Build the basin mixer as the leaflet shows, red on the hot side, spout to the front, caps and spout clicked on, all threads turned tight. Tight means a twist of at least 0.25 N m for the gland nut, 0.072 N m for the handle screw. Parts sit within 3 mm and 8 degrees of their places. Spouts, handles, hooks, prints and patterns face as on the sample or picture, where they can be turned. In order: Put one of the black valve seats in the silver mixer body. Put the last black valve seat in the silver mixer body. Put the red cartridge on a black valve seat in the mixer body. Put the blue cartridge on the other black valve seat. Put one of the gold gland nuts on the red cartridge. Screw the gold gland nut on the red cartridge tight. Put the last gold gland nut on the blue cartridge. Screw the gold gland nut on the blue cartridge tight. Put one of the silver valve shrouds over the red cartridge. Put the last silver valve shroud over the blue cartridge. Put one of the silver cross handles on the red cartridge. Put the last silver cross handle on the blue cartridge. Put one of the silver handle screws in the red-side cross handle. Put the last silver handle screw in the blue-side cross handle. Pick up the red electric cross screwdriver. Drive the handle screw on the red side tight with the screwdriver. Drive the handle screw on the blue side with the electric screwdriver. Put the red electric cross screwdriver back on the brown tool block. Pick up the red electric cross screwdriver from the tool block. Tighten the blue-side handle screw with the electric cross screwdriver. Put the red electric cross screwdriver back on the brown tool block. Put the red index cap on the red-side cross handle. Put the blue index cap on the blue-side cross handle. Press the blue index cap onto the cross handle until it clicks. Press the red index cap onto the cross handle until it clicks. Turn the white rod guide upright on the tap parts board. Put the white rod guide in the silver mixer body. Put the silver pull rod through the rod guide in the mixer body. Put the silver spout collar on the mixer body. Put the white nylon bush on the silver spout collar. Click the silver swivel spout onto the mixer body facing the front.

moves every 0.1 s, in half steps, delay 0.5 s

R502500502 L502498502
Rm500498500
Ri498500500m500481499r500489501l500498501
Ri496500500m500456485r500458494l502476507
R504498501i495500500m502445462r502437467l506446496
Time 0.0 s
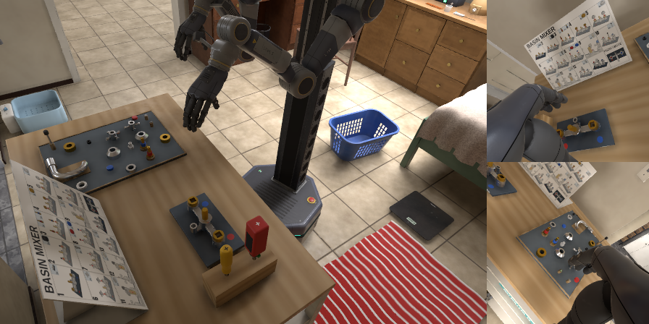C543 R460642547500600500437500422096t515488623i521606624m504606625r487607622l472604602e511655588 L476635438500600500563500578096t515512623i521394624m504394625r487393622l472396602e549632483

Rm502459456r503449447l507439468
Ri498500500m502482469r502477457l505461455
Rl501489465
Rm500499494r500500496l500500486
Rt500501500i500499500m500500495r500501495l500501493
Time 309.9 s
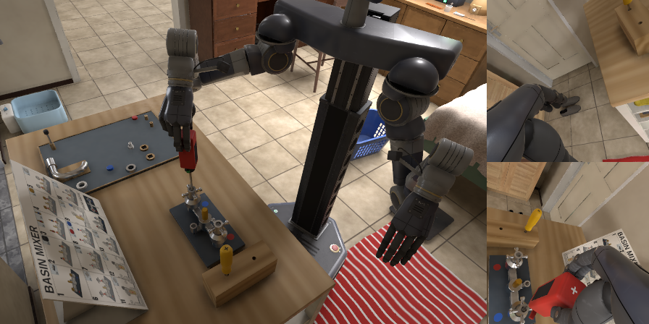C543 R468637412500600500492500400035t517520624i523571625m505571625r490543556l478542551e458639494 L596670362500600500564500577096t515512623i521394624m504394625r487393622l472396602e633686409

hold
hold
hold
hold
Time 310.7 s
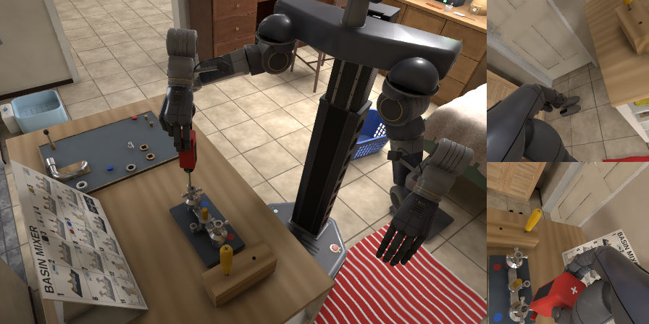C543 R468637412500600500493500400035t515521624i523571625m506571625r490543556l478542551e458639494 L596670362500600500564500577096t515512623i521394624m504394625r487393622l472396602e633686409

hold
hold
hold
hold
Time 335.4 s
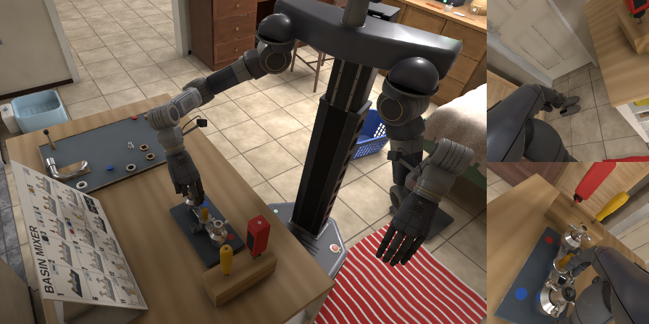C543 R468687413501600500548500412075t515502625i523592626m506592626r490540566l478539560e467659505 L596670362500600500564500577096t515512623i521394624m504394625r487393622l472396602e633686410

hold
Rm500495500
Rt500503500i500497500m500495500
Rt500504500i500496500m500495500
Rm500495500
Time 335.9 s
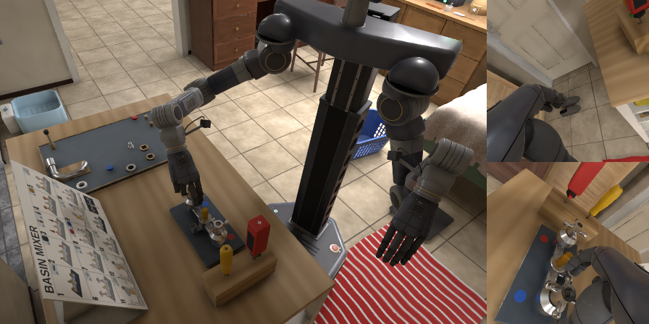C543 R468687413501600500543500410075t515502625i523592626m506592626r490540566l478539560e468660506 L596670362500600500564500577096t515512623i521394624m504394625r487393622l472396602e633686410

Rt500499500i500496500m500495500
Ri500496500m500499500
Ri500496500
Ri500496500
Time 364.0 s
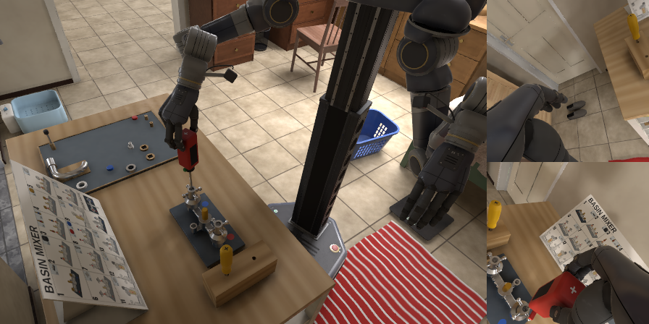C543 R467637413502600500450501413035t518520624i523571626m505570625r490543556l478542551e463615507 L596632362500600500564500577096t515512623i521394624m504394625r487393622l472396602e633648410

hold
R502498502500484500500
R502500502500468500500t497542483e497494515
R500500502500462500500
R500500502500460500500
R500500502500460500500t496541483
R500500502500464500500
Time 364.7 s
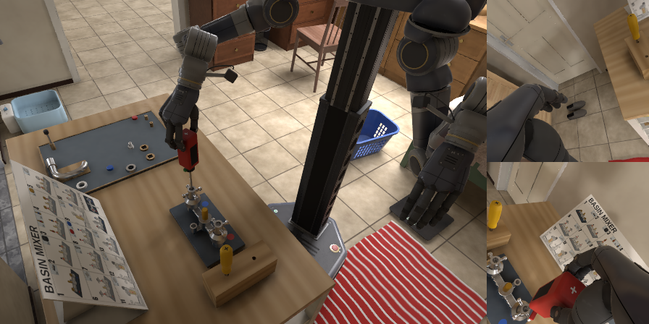C543 R468637413502600500450501413035t517520624i523571626m505570625r490543556l478542551e463615507 L596632362500600500564500577096t515512623i521394624m504394625r487393622l472396602e633648410

R500500502498478500500
R500500502498490500500
R503500503500496500500t495542483
hold
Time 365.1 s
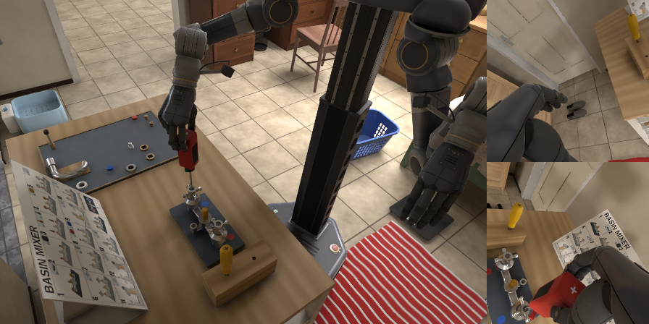C543 R468637412502600501477502403035t518520624i523572626m505570625r490543556l478542551e463614510 L596632362500600500564500577096t515512623i521394624m504394625r487393622l472396602e634649409

hold
R500500502
hold
R500500502500490500500
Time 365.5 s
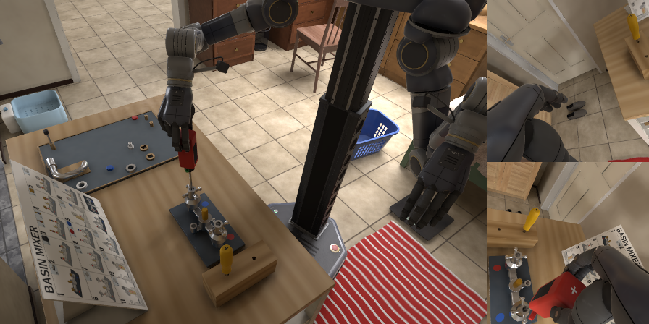C543 R468637412502600501490501401035t517520624i523571625m505570625r490543556l478542551e463614510 L596632362500600500564500577096t515512623i521394624m504394625r487393622l472396602e634649409

R500498502500476500500e498492498
R500498502500464500500
R502500502500460500500
R502498502500460500500
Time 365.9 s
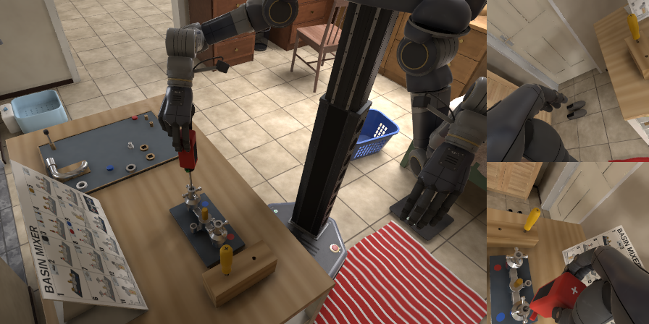C543 R468637412502600501489501401035t515520624i523571625m505570625r490543556l478542551e463614510 L596632362500600500564500577096t515512623i521394624m504394625r487393622l472396602e634649409

R502498502500462500500
R502498502500470500500
R502498502500484500500
hold
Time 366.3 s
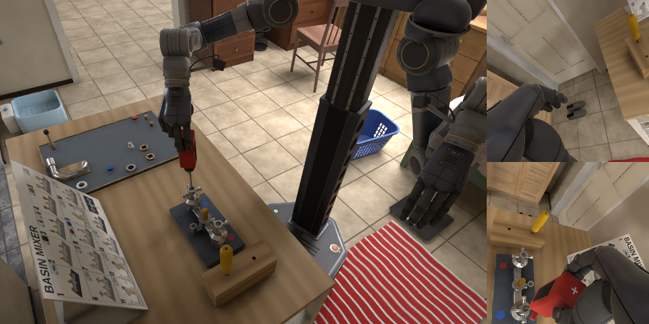C543 R468637412502600501504501400035t514521624i523571625m505571625r490543556l478542551e463613510 L596632362500600500564500577096t515512623i521394624m504394625r487393622l472396602e633648410

hold
R500498502500484502500e494490493
R502500502500468502500
R502500502500462500500t500541484m501479491
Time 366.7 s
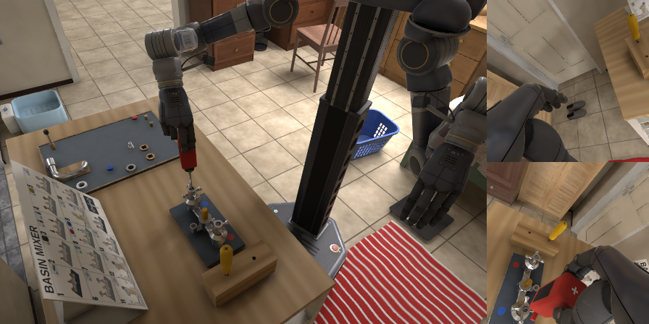C543 R468637412502600502530501405035t513521624i523571625m505571625r490543556l478542551e462612508 L596632362500600500564500577096t515512623i521394624m504394625r487393622l472396602e633648410

R502498502500460500500
R500498502500460500500
R500498502500464500500
R502498502500478500500
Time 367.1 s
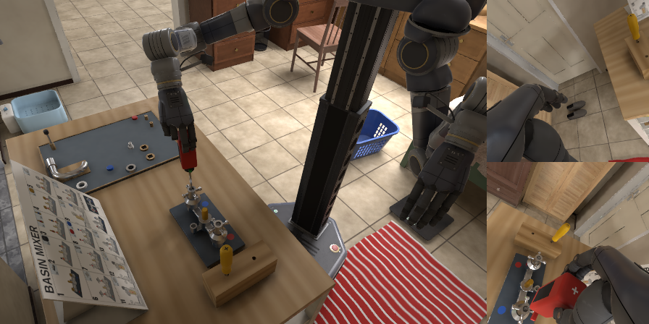C543 R468637412501600502538502407035t513521624i524571625m505571625r490543556l478542551e461611506 L596632362500600500564500577096t515512623i521394624m504394625r487393622l472396602e633648410

hold
hold
R501498504500482502500t502541484i497479493e497490486
R503498503500466502500
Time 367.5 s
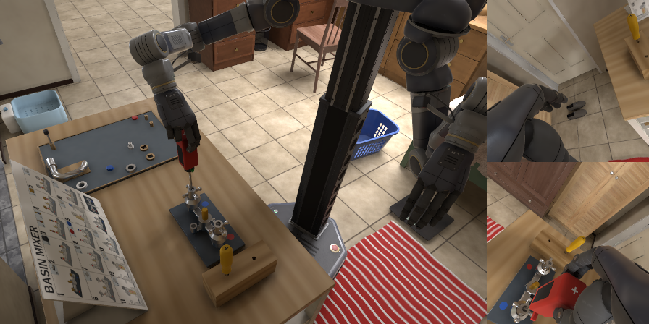C543 R468637412501600502562501422035t513521624i524571625m507571625r490543556l478542551e461610501 L596632362500600500564500577096t515512623i521394624m504394625r487393622l472396602e633648410

R502500502500462500500
R502498502500462500500e497482468
R500498502500462500500t504541484
R500498502500464500500
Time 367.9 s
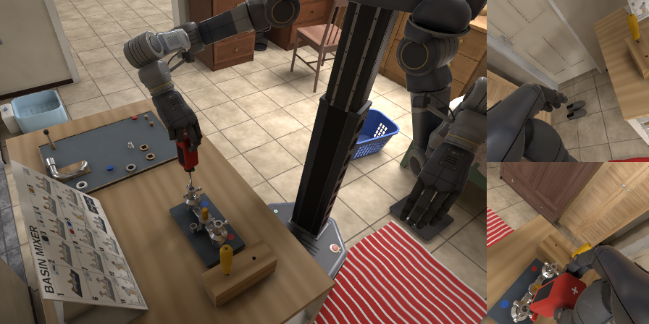C543 R468637412500600502568501426035t512521624i524571625m507571625r490543556l478542551e460609499 L596632362500600500564500577096t515512623i521394624m504394625r487393622l472396602e633648410

R502498502500478500500
hold
hold
hold
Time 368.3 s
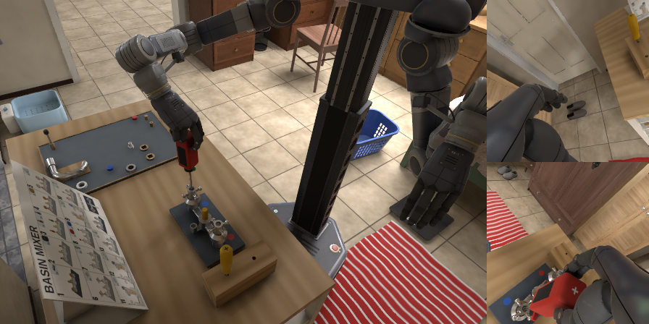C543 R468637412500600502584501445035t512521624i524571625m507571625r490543556l478542551e460606494 L596632362500600500564500577096t515512623i521394624m504394625r487393622l472396602e633648410

R501498504500482502500
R503498503500470502500
R502498502500478500500
Rt504541484i498478493m498478491
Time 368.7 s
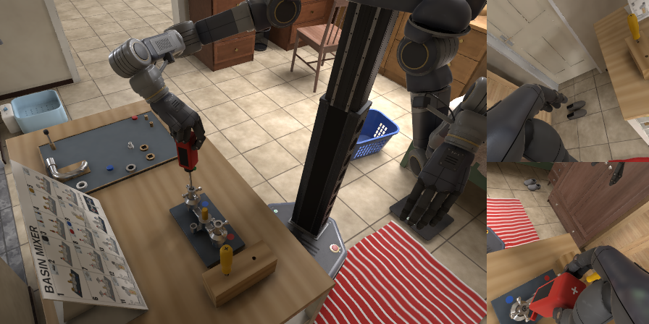C543 R468637412500600502591501459035t514521624i524571625m507571625r490543556l478542551e460605490 L596632362500600500564500577096t515512623i521394624m504394625r487393622l472396602e633648410

hold
hold
R500498502500514500500e498500509
R500498502500530500500
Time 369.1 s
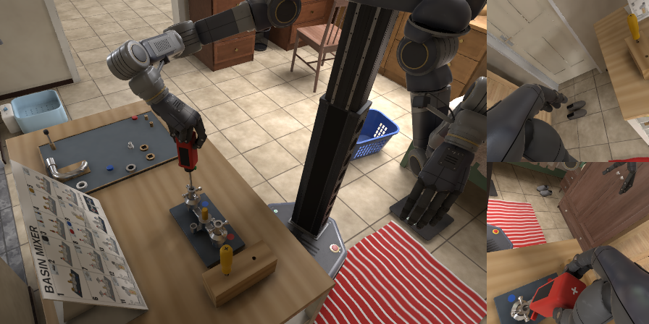C543 R468637412499600502596501472035t514521624i524571625m507571625r490543556l478542551e460603487 L596632362500600500564500577096t515512623i521394624m504394625r487393622l472396602e633648410

R501498504500536500500
R501498504500536500500t506541484i496479493
R500498502500538500500e499510533
R500498502498538500500
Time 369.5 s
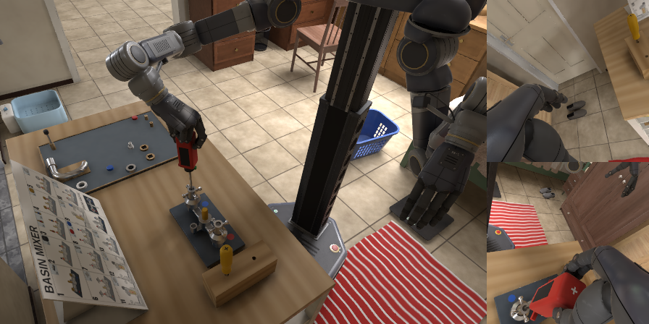C543 R468637412499600502595501469035t514520624i525570625m507571625r490543556l478542551e460603488 L596632362500600500564500577096t515512623i521394624m504394625r487393622l472396602e633648410

R500498502498538500500
R500498502500534500500t510541484
R500498502500522500500
Rt512542484
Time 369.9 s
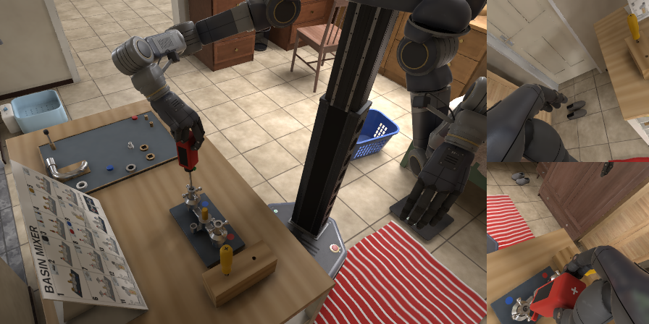C543 R468637412500600503583501444035t512521624i524570625m507572625r490543556l478542551e460606495 L596632362500600500564500577096t515512623i521394624m504394625r487393622l472396602e633648410

hold
hold
R502498502500504502500
R502498502500516502500t512542484
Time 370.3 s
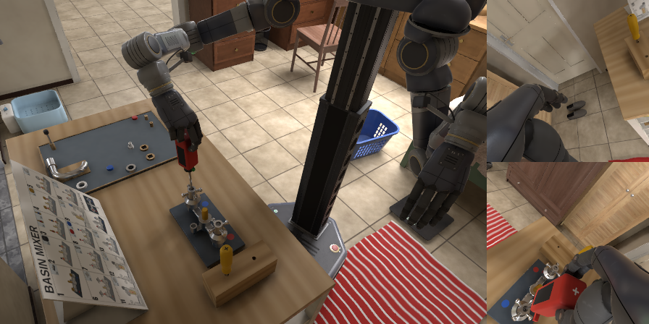C543 R468637412501600502569501427035t510521624i524570625m507572625r490543556l478542551e460608499 L596632362500600500564500577096t515512623i521394624m504394625r487393622l472396602e633648410

R502500502500530500500e501504522
R500500502500538500500
R500498502500536500500
R500498502500522500500
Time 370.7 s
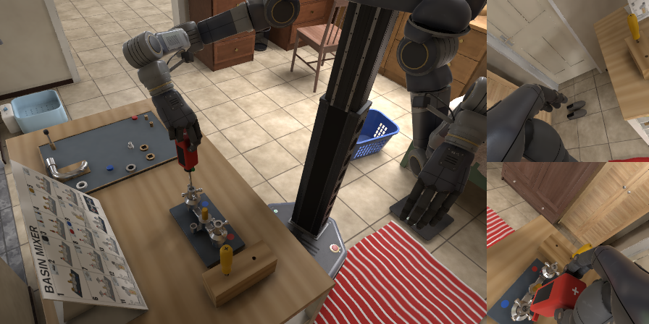C543 R468637412500600502567501426035t511520624i524570625m507572625r490543556l478542551e460609500 L596632362500600500564500577096t515512623i521394624m504394625r487393622l472396602e633648410

R502498502500510500500t512542483i497479493
hold
hold
hold
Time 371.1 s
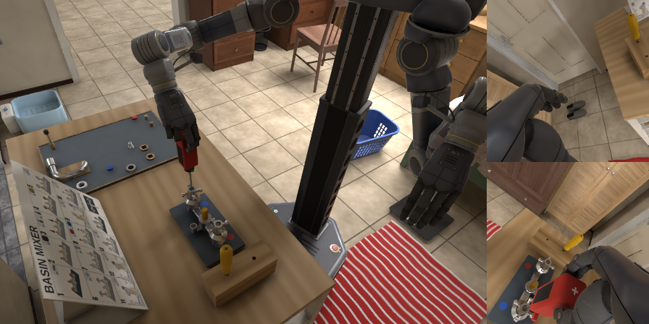C543 R468637412501600502548502412035t512520624i524570625m507572625r490543556l478542551e461610505 L596632362500600500564500577096t515512623i521394624m504394625r487393622l472396602e633648410

R501500504500516500500
R500500502500532500500
R500498502500538500500t512543483
R500498502498536500500e502502518
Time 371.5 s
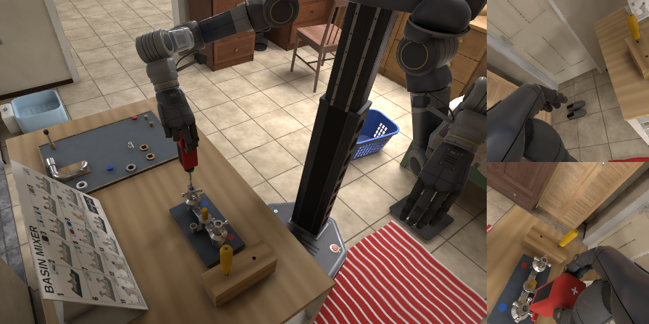C543 R468637412501600502545502411035t513520624i524570625m507571625r490543556l478542551e461610506 L596632362500600500564500577096t515512623i521394624m504394625r487393622l472396602e633648409

R500498502498524500500
hold
R502498502
hold
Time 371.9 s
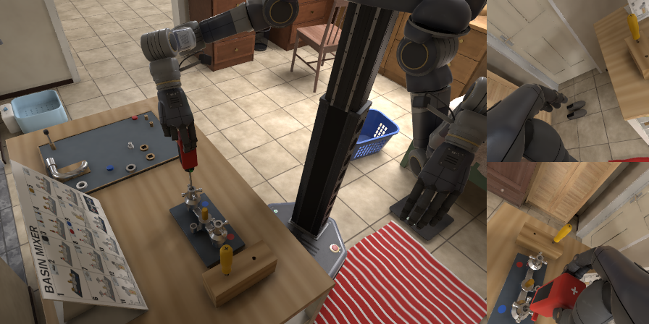C543 R468637412501600502528502404035t514520624i524570625m507571625r490543556l478542551e461611508 L596632362500600500564500577096t515512623i521394624m504394625r487393622l472396602e633648410

R502498502500504500500
R502498502500518500500
R502498502500532500500
R501498504500538500500
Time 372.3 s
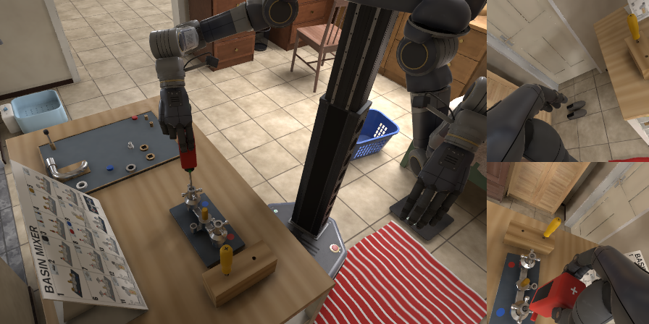C543 R468637412501600501519501402035t515520624i524570625m507571625r490543556l478542551e462611510 L596632362500600500564500577096t515512623i521394624m504394625r487393622l472396602e634649409

R501498504498536500500
R502498502498522500500
R502498502500510500500
hold
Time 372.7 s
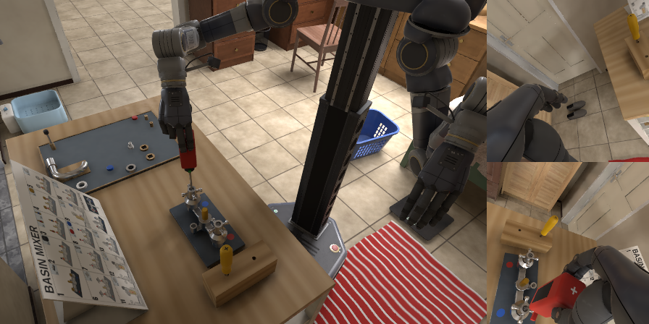C543 R468637412502600502511502401035t515520624i524570625m507571625r490543556l478542551e462611510 L596632362500600500564500577096t515512623i521394624m504394625r487393622l472396602e634649409

hold
R500498502500516500500e498496500
R500498502500532500500
R500498502498540500500
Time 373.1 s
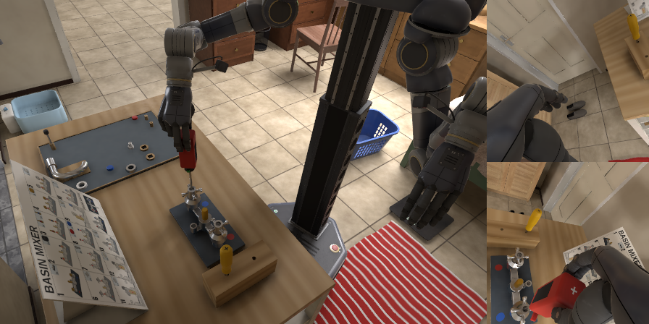C543 R468637412502600501491501400035t515520624i524570625m507571625r490543556l478542551e462612511 L596632362500600500564500577096t515512623i521394624m504394625r487393622l472396602e634649409

R502498502498538500500
R502498502500524500500
hold
hold
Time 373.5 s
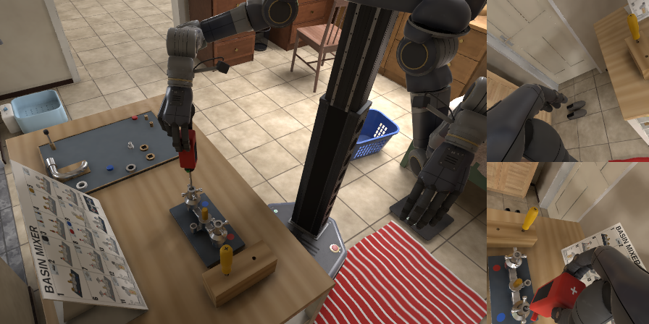C543 R468637412502600501480502402035t515520624i524570625m507571625r490543556l478542551e462612511 L596632362500600500564500577096t515512623i521394624m504394625r487393622l472396602e633648409

R500498502500518500500
R501498504500532500500e497496486
R503498503498538500500
R500498502500538502500
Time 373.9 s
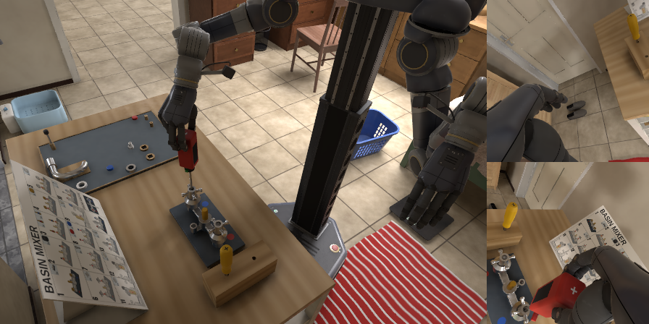C543 R468637412502600500464501407035t515520624i524570625m507571625r490543556l478542551e462612510 L596632362500600500564500577096t515512623i521394624m504394625r487393622l472396602e633648409

R500498502500524500500t512543482
hold
R500498502500504500500
hold
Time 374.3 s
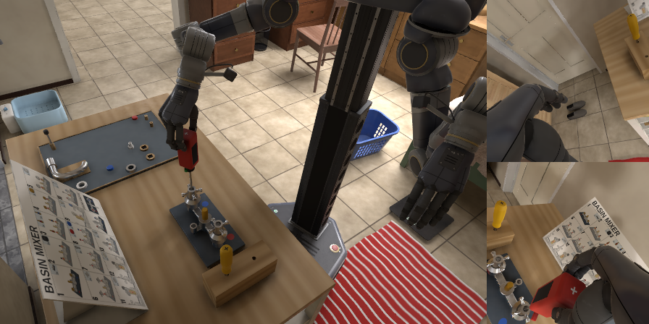C543 R468637413502600500451501413035t515520624i524570625m507571625r490543556l478542551e462612508 L596632362500600500564500577096t515512623i521394624m504394625r487393622l472396602e633649409

hold
R502498502498518500500
R503498503498534500500
R503500503500538500500e499494467
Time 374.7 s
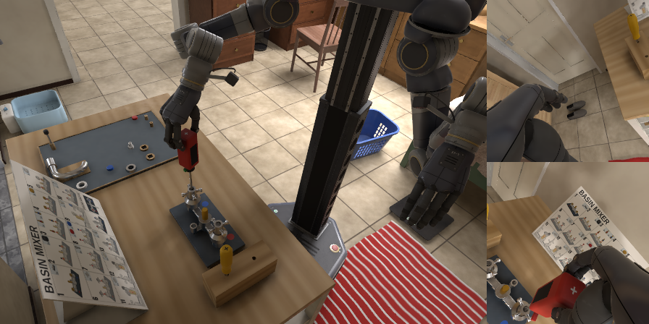C543 R468637413502600500440501420035t516520624i524570625m507571625r490543556l478542551e462612505 L596632362500600500564500577096t515512623i521394624m504394625r487393622l472396602e633648409

R502498502500536500500
R500498502500524500500
hold
hold
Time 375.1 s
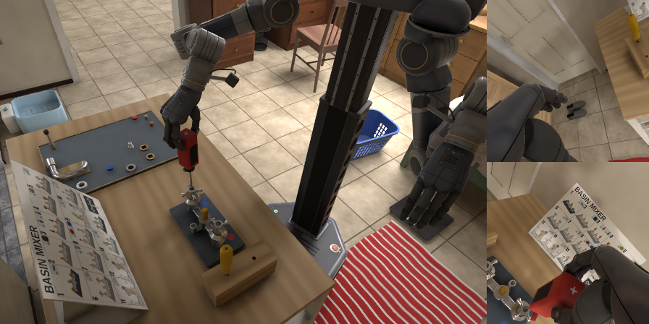C543 R468637413502600499434501425035t516520624i524570625m507571625r490543556l478542551e462612505 L596632362500600500564500577096t515512623i521394624m504394625r487393622l472396602e633648409

R500498502500488500500
R502498502500474500500
R502498502500482500500
R502498502498494500500
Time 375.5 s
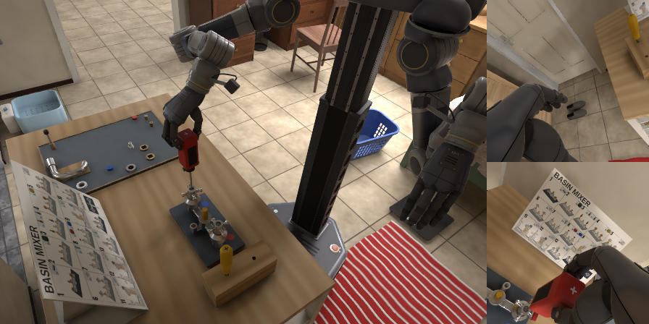C543 R468637413502600499420501440035t516520624i524570625m507571625r490543556l478542551e462612499 L596632362500600500564500577096t515512623i521394624m504394625r487393622l472396602e633648410

Rt505543483i497478493m499481492
hold
hold
R500498502500494500500
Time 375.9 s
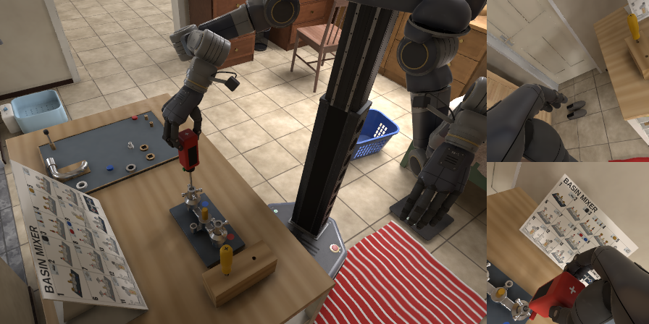C543 R468637413502600500429502430035t520520624i524571625m506569625r490543556l478542551e462612502 L596632362500600500564500577096t515512623i521394624m504394625r487393622l472396602e633648410

R500498502500488500500t504543483
R500498502500492500500
Rt501543483
hold
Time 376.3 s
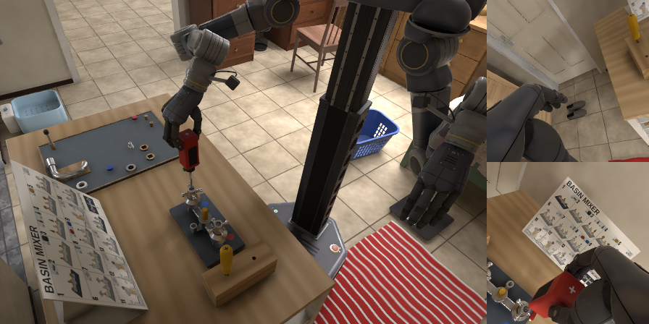C543 R468637413502600499429501430035t520520624i523571625m506569625r490543556l478542551e462612503 L596632362500600500564500577096t515512623i521394624m504394625r487393622l472396602e633648410

hold
R502498502500492500500e497494507
R502498502500486500500t500543483i499478493e498494511
R501498504498490500500
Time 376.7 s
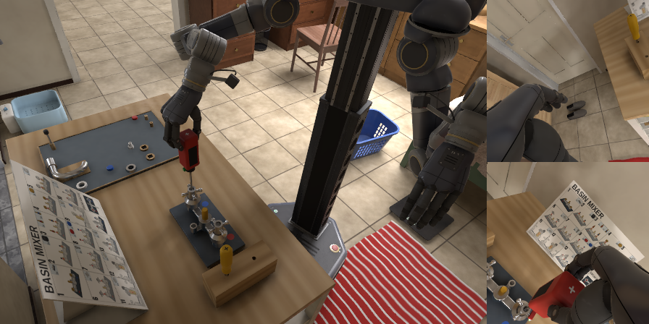C543 R468637413502600500433501425035t521520624i523571625m506569625r490543556l478542551e462612504 L596632362500600500564500577096t515512623i521394624m504394625r487393622l472396602e633648410

R501498504498496500500
Rt500543483
hold
R502498502500498500500
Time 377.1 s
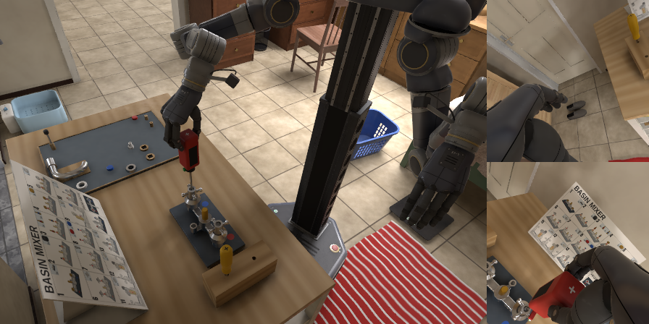C543 R468637412502600500436501423035t521520624i523571625m506569625r490543556l478542551e462612504 L596632362500600500564500577096t515512623i521394624m504394625r487393622l472396602e633648410

R502498502500492500500
R500498502500486500500
hold
hold
